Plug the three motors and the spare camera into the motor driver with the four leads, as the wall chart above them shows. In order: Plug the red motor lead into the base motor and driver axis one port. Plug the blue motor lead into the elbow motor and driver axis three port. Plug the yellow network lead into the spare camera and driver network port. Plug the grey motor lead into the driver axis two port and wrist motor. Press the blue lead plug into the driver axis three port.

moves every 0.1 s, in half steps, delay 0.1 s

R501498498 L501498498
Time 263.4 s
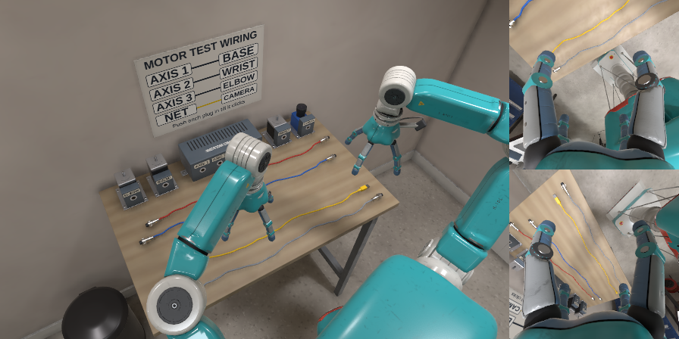C549 R577676415501600499430500428126t500427623i572500623m500572623r428500623e642633384 L500685372500600499569500572126t500573623i573500623m500427623r427500623e472660312

B500500496
B500500487
B500500472
R505496498 L505496498 B500499459
L504496500 B500498449
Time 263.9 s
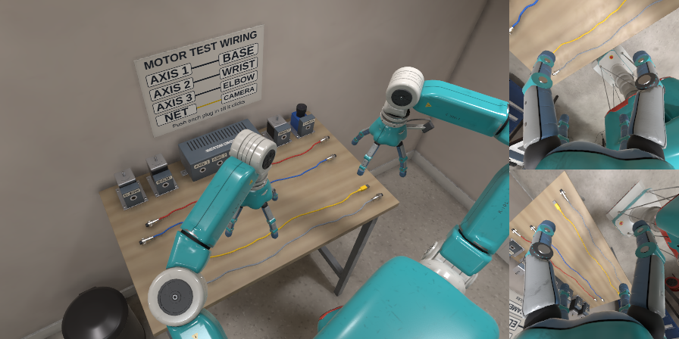C549 R583676414501600499427500432126t500427623i572500623m500572623r428500623e645633381 L504685375500600499573500568126t500573623i573500623m500427623r427500623e472660316

R502498501 L501498503 B500497440
B500495432
R502498499 B501493428
B501490428
B500488429
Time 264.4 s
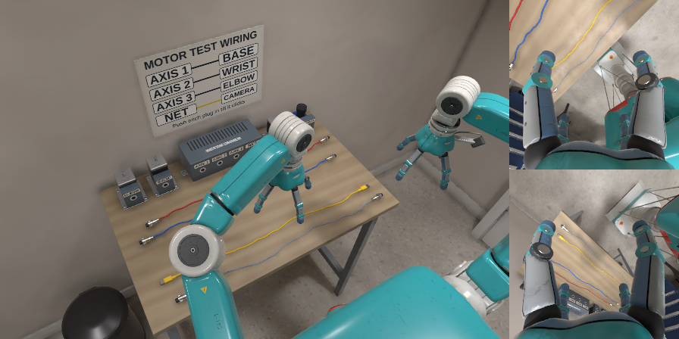C549 R610676406500600499412500452126t500427623i572500623m500572623r428500623e661633361 L523684388500600499587500549126t500573623i573500623m500427623r427500623e477660337

B499486434
B500483440
B500481447
B500480457
B501478466
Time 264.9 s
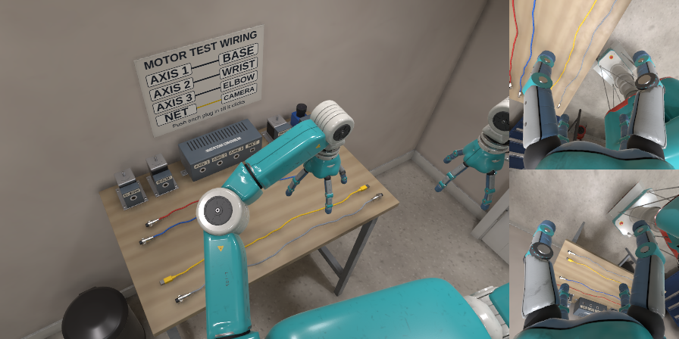C549 R632676394500600499404500473126t500427623i572500623m500572623r428500623e672633337 L543685396500600499596501528126t500573623i573500623m500427623r427500623e488660358

R500496498 B502477476
B504476492
B512475496
B526475503
R501500506 B540476519
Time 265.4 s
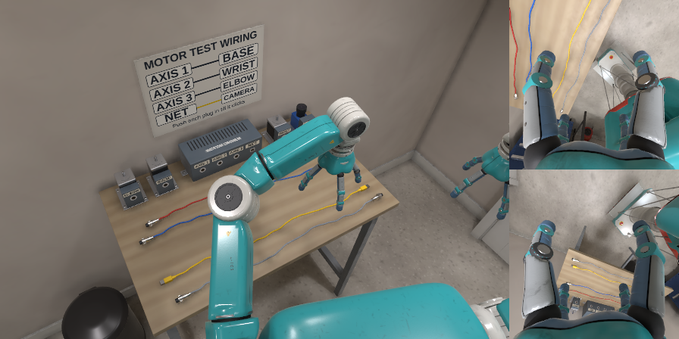C549 R639675389500600500402500482126t500427623i572500623m500572623r428500623e674633327 L551684399500600500598500519126t500573623i573500623m500427623r427500623e493660367

R495502513 B551477522
L495500505 B558478523
R500498498 B561479523
L501496496 B562480523
B559481523
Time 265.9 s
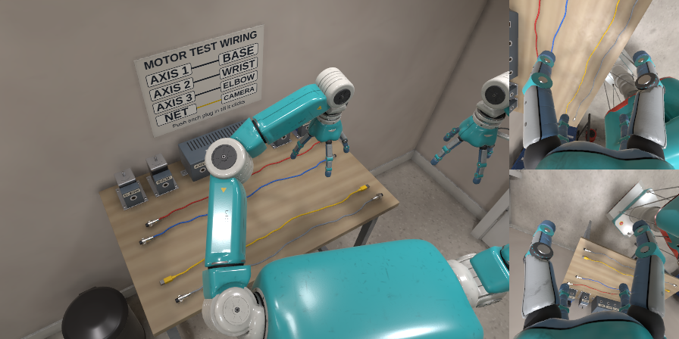C549 R634676418500600499402500482126t500427623i572500623m500572623r428500623e669633352 L546684427500600499598500519126t500573623i573500623m500427623r427500623e489660393

B552482523
B542482523
B528483524
B515483526
B509483535
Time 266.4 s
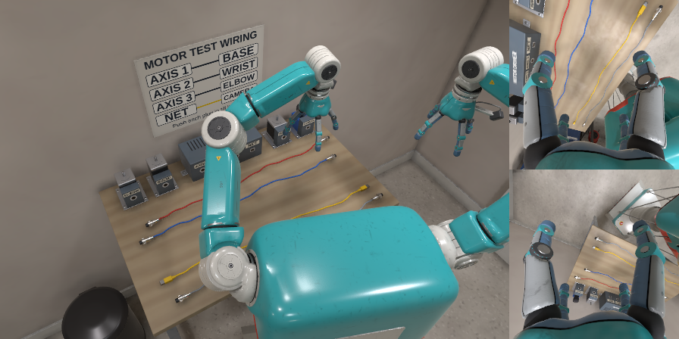C549 R630676438500600499402500481126t500427623i572500623m500572623r428500623e665633374 L542685447500600499598500519126t500573623i573500623m500427623r427500623e485660414

B507484539
B507485551
R498498502 L496500503 B508486560
B508487564
B508489561
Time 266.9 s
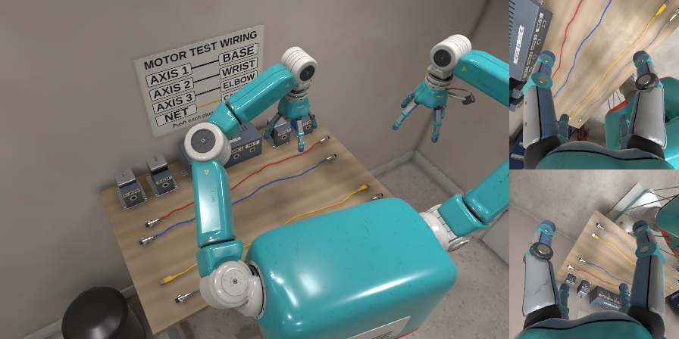C549 R614676450500600499406500465126t500427623i572500623m500572623r428500623e660633392 L526685444500600499594500535126t500573623i573500623m500427623r427500623e476660405

B507491550
B506492534
L502496498
R504498496
R505496494
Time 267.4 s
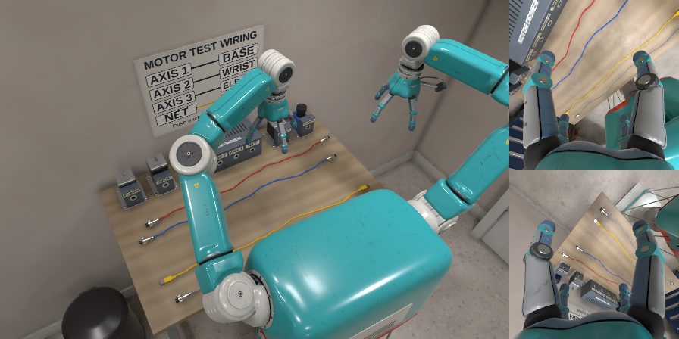C549 R602676458501600499411500454126t500427623i572500623m500572623r428500623e653633408 L515685442500600499589500546126t500573623i573500623m500427623r427500623e469660394

hold
hold
hold
hold
hold
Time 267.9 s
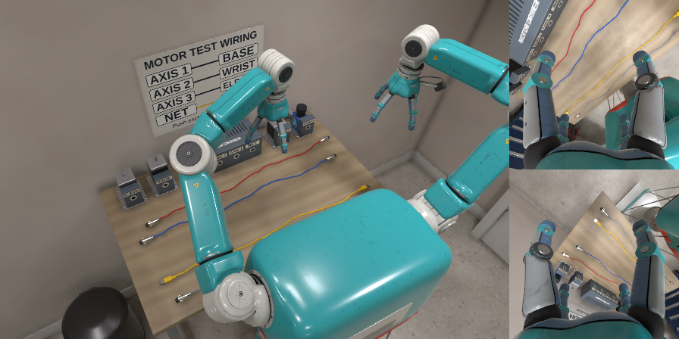C549 R601676459500600499411500454126t500427623i572500623m500572623r428500623e653633409 L514685442500600499588500547126t500573623i573500623m500427623r427500623e468660395

hold
hold
R500496498 L500496498 B500500500
R502484496e502490500 L500484498e500486498
R502468496e502474498 L502468496e503468494
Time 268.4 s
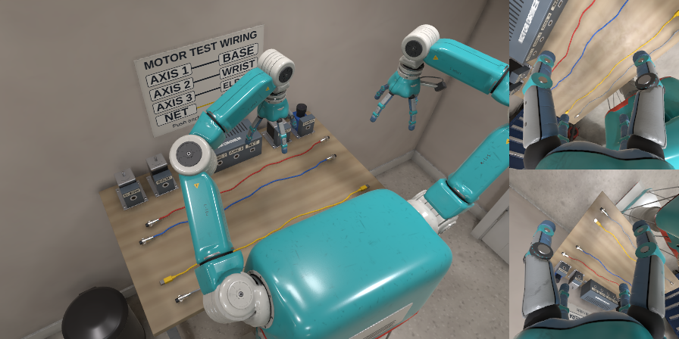C549 R601675458500600499411500454126t500427623i572500623m500572623r428500623e653633409 L514684442500600499588500547126t500573623i573500623m500427623r427500623e468660395

R500456498e500462498 L502454496e505454492
R500448498e498458498 L500446498e507450493
R500448498e498458498 L500450500e507452495
R500458498e500460500 L502458498e502458496
R500460500e502460500 L500460498e500460496
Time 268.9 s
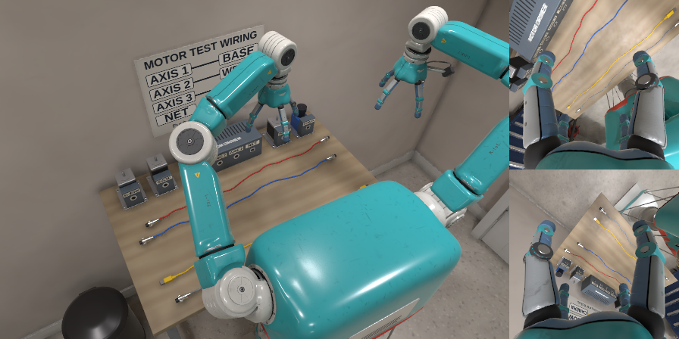C549 R602663458500600499411500454126t500427623i572500623m500572623r428500623e653623408 L515672442500600499588500547126t500573623i573500623m500427623r427500623e470648393

R500460500e500460500 L500460500e500460496
R500458498e500460500 L500460500e502460496
R500464498e502462500 L500464500e500462498
R502476500e504466502 L500476500e496470500
hold
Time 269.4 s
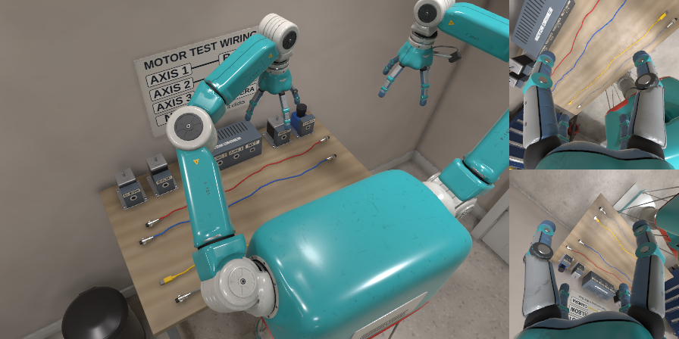C549 R601653458500600499411500454126t500427623i572500623m500572623r428500623e653612408 L514662442500600499588500547126t500573623i573500623m500427623r427500623e471637392

R500498500
hold
hold
hold
E506502
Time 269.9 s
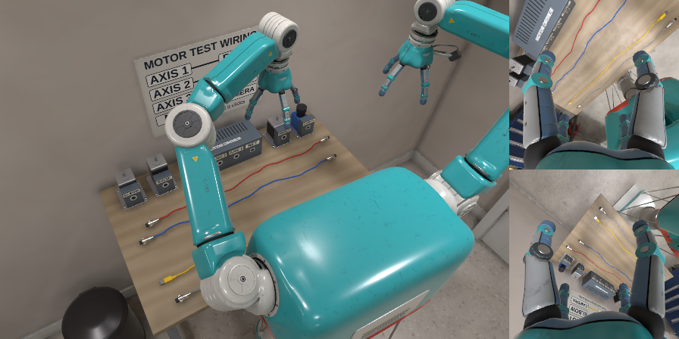C549 R601653459500600499411500454126t500427623i572500623m500572623r428500623e653610409 L514662442500600499588500547126t500573623i573500623m500427623r427500623e470635392

E527510
E557522
E582532
E589535
E574529
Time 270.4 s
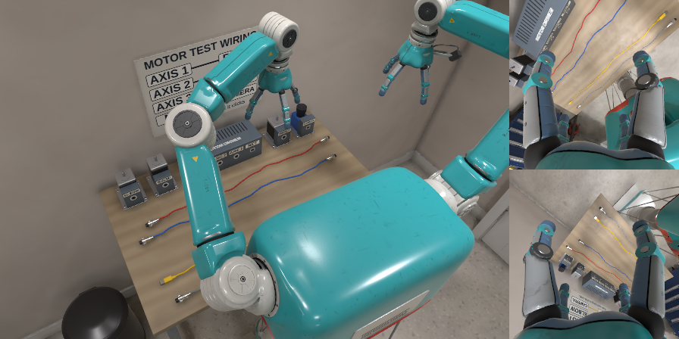C549 R601653459500600499411500454126t500427623i572500623m500572623r428500623e653610409 L514662442500600499588500547126t500573623i573500623m500427623r427500623e470635392

L501498498
hold
hold
hold
hold
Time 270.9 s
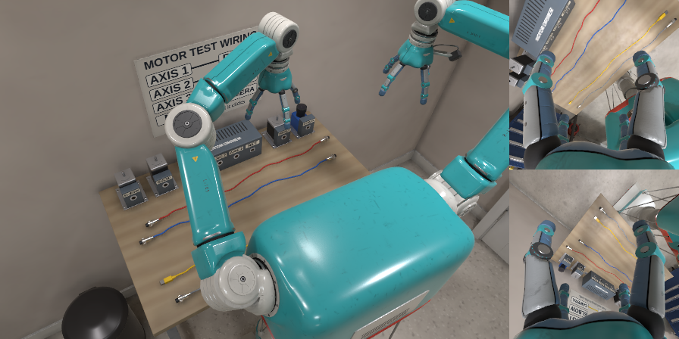C549 R601653459500600499411500454126t500427623i572500623m500572623r428500623e653610409 L514662442500600499588500547126t500573623i573500623m500427623r427500623e470635392

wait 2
Li499500499
Li486500504
Li484500505
Li484500504
Li484500503
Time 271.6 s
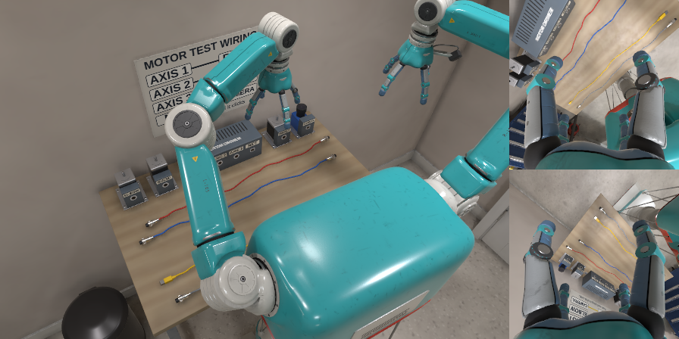C549 R601653459500600499411500454126t500427623i572500623m500572623r428500623e653610409 L514662442500600499588500547126t500573623i561500627m500427623r427500623e470635392

Li484500502
Li484500501
Li484500500
Li484500499
Li484500498
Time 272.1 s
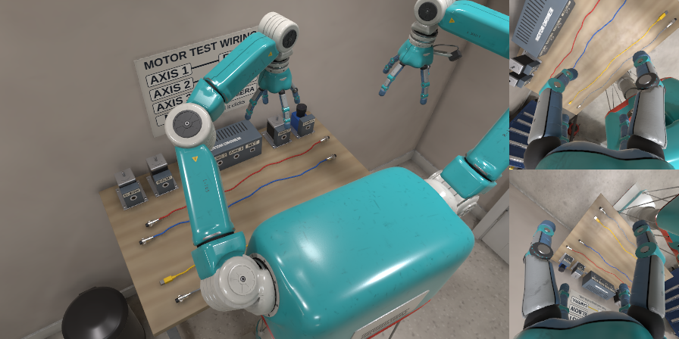C549 R601653459500600499411500454126t500427623i572500623m500572623r428500623e653610409 L514662442500600499588500547126t500573623i538500629m500427623r427500623e470635392

Li484500497
Li484500496
Li485500495
Li485500494
L501496498i486500493
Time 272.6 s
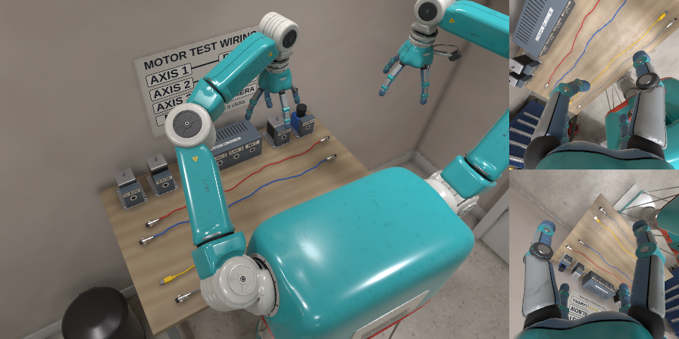C549 R601653459500600499411500454126t500427623i572500623m500572623r428500623e653610409 L514662442500600499588500547126t500573623i515500624m500427623r427500623e470635392

L502494497i486500492
Li487500492
Li488500491
Li488500490
Li489500490
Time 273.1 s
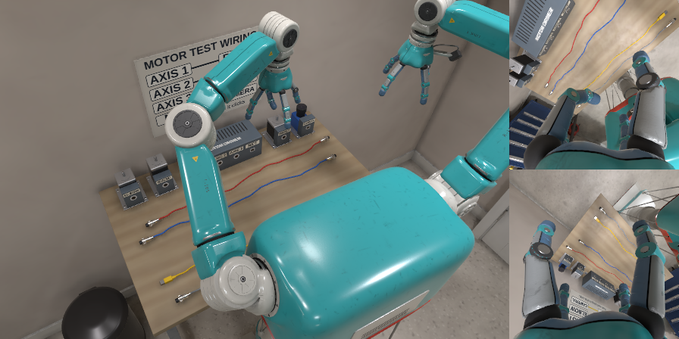C549 R601653459500600499411500454126t500427623i572500623m500572623r428500623e653610409 L515661442500600499588500547126t500573623i495500612m500427623r427500623e470635392

Lt500493501i490500489m500503500r503500500
Lt500475505i492500490m500516505r516500505
Lt500471505i495500492m500516505r516500505
Lt500472502i497500493m500516504r516500504
Lt500472497i498500494m500516502r516500502
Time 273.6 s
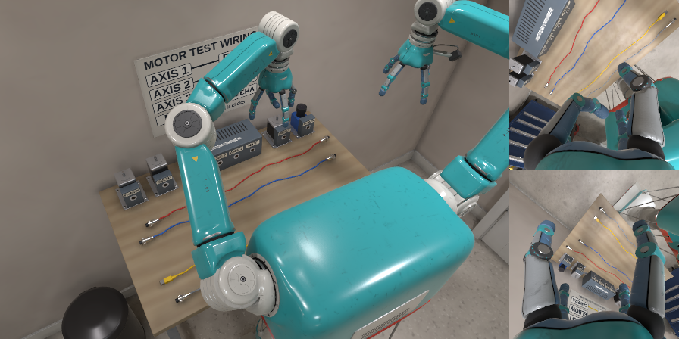C549 R601653459500600499411500454126t500427623i572500623m500572623r428500623e653610409 L515661442500600499588500547094t500548628i483500598m500440627r440500627e470635392

Lt500474496i499500494m500517501r517500501
Lt500479496i499500495m500516501r516500501
Lt500487497i500500495m500516499r516500499
Li500500495m500513499r516500499
Li500500495m500509498r516500497
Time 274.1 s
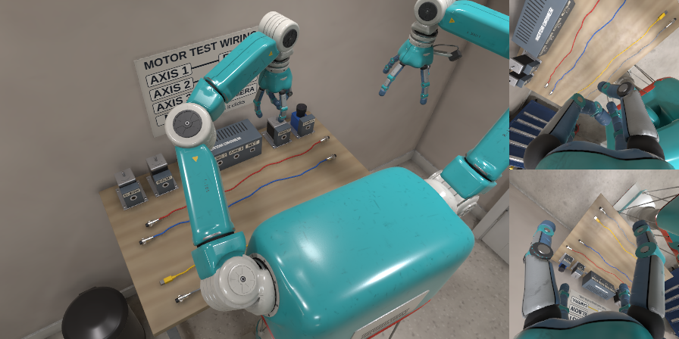C549 R601653459500600499411500454126t500427623i572500623m500572623r428500623e653610409 L515661442500600499588500547038t500515623i482500589m500463628r464500628e470635392

Lt500499500i500500495m500507498r516500496
Li500500495m500505498r515500496
Li501500495m500505497r515500494
Ri497500500 Li501500495m500504497r514500493
Ri484500505 Lm500504498r514500493
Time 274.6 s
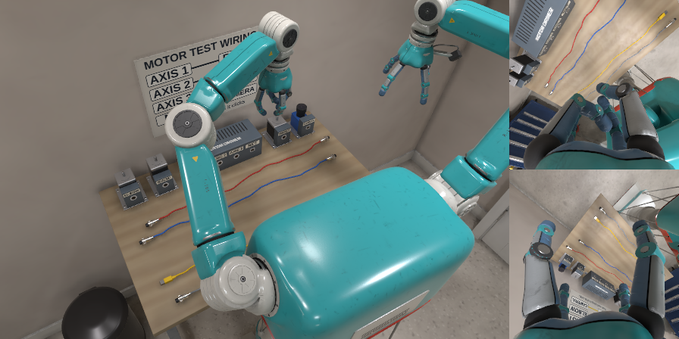C549 R601653459500600499411500454126t500427623i572500623m500572623r428500623e653610409 L515661442500600499588500547026t500514623i482500582m500474625r486500622e470635392

Ri484500505 Lr513500492
Ri484500504 Lr513500491
Ri484500502 Lr512500491
Ri483500501 Lr511500490
Ri484500501 Lr510500490
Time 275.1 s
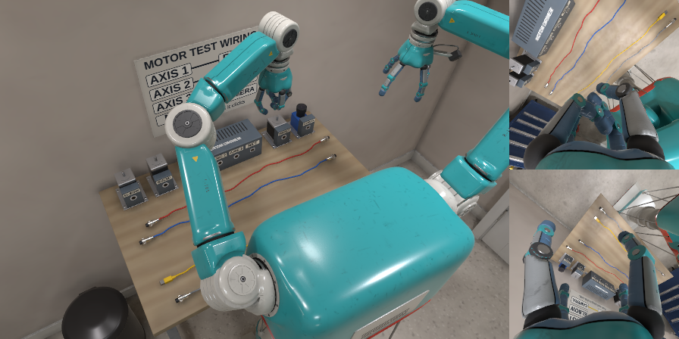C549 R601653459500600499411500454126t500427623i550500628m500572623r428500623e653610409 L515661442500600499588500547024t500514623i483500579m500477624r505500610e470635392

Ri484500499 Lr508500491
Ri484500498 Lr506500492
Ri484500498 Lr505500492
Ri484500496
Ri485500496 Lr504500492
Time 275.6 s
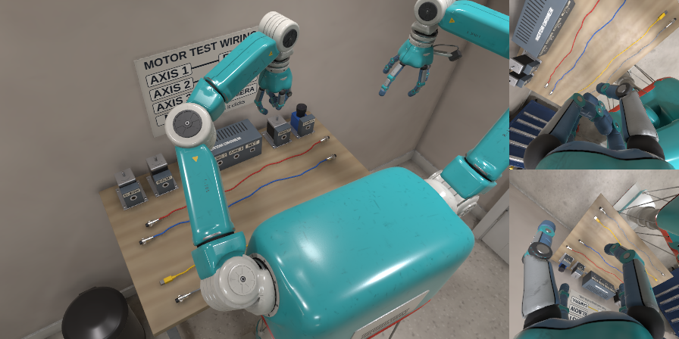C549 R601653459500600499411500454126t500427623i527500627m500572623r428500623e653610409 L515661442500600499588500547023t500514623i483500579m500477624r512500602e470635392

Ri485500495
Ri486500494 Lr504500492
Ri486500493 Lt500499500r504500492
R502496497i487500492 Lt500498499
Ri487500491
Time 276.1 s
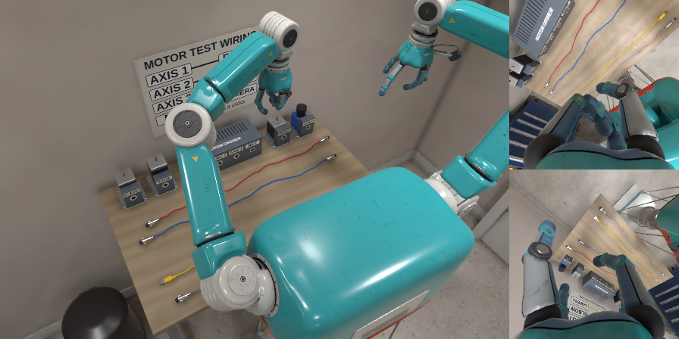C549 R601653459500600499411500454126t500427623i505500619m500572623r428500623e653610409 L515661442500600499588500547023t500513623i483500577m500477624r511500599e470635392

Ri488500491
Ri489500490
Ri489500490
Rt500504500i490500489m500500499r500500499
Rt500515503i493500490m500491502r509500502
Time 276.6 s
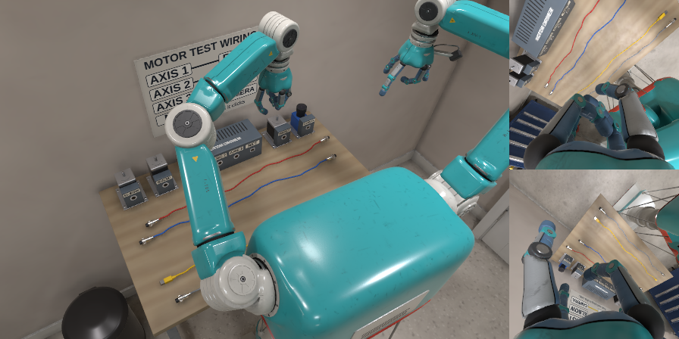C549 R602653458500600499411500454126t500427623i488500605m500572623r428500623e653610408 L515661442500600499588500547022t500512622i483500577m500477624r511500598e470635392

Rt500529505i495500492m500484504r516500504
Rt500529503i497500494m500484504r516500504
Rt500529500i498500494m500484503r516500503
Rt500526497i499500495m500484502r516500502
Rt500522497i500500496m500484501r516500501
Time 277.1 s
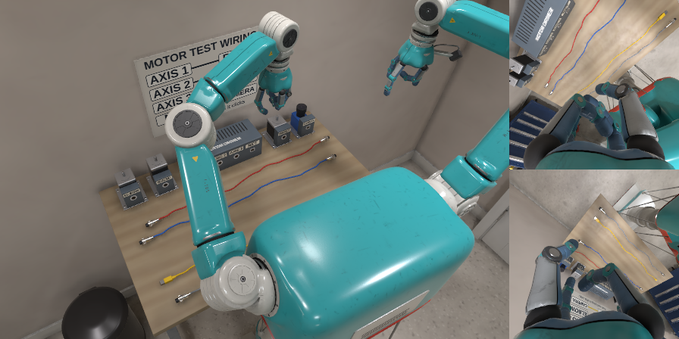C549 R602653458500600499411500454075t500465627i482500594m500553627r447500627e653610409 L515661442500600499588500547022t500512622i483500577m500477624r511500598e470635392

Rt500517497i500500496m500484500r516500500
Ri500500496m500484499r516500499
Ri500500495m500487498r516500498
Ri500500495m500490498r516500497
Ri501500495m500493497r515500496
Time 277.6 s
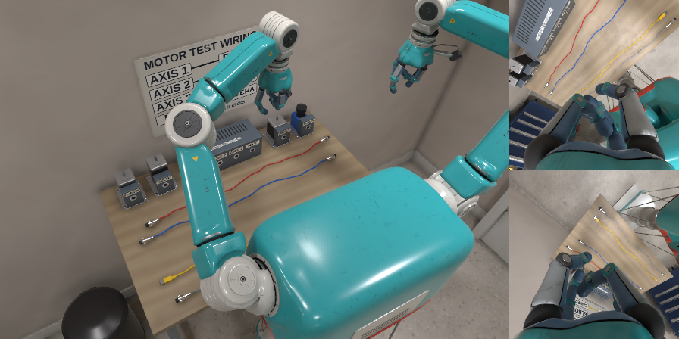C549 R602653458500600499411500454033t500486624i481500588m500533627r468500627e653610409 L515661442500600499588500547022t500512622i483500577m500477624r511500598e470635392

Ri501500495m500495497r515500495
Ri501500495m500495497r515500494
R504498500r514500493
R512498503r513500493
R524502507501498503500i500500499r513500492
